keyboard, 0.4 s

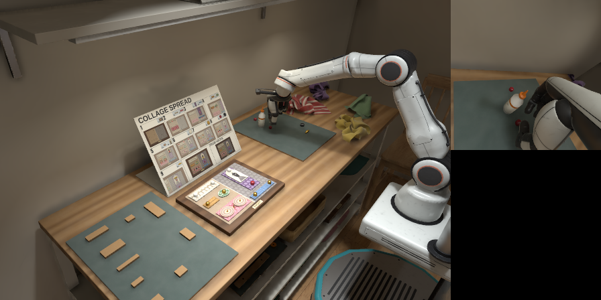R 240 745 1409, 0 100 0, -1 0 100, 6, tips 24 47 155, 25 87 157, 9 62 105, -14 57 93, -30 56 85. Base. Camera 790, 1 54 84, 100 -3 0

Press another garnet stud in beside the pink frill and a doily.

> d1 f16 x1
